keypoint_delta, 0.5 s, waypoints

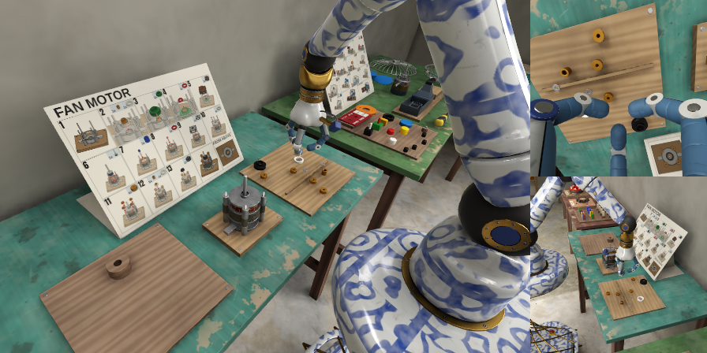R 134 431 675, 0 100 0, -99 0 -11, 25, tips 0 -20 132, 18 10 132, -18 10 132. Base. Camera 542, 5 62 79, 100 -8 0

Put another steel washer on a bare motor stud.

R587569582495500490505500513t500500500i500500500m500500500 B500500500
